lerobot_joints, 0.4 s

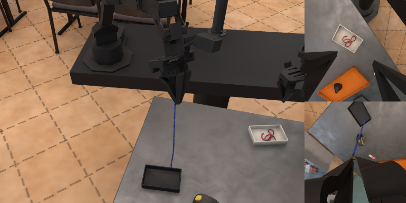R joints 34 31 43 -5 75 -33, 566 -152 298, 48 22 -85, -83 43 -35, 7. L joints 41 16 84 0 80 69, 387 184 176, 0 -1 -100, -47 88 0, 66. Camera 1063 -149 760, -72 -9 -69, -12 99 -1
{"right_j1.pos": 33.8, "right_j2.pos": 30.5, "right_j3.pos": 43.4, "right_j4.pos": -4.9, "right_j5.pos": 74.8, "right_j6.pos": -33.5, "right_grip.pos": 10, "left_j1.pos": 41.1, "left_j2.pos": 15.8, "left_j3.pos": 84.4, "left_j4.pos": 0.4, "left_j5.pos": 79.8, "left_j6.pos": 68.9, "left_grip.pos": 100}

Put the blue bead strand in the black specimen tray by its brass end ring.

{"right_j1.pos": 30.9, "right_j2.pos": 32.0, "right_j3.pos": 42.6, "right_j4.pos": -4.1, "right_j5.pos": 69.9, "right_j6.pos": -36.2, "right_grip.pos": 4, "left_j1.pos": 41.1, "left_j2.pos": 15.8, "left_j3.pos": 84.4, "left_j4.pos": 0.4, "left_j5.pos": 79.8, "left_j6.pos": 68.9, "left_grip.pos": 100}
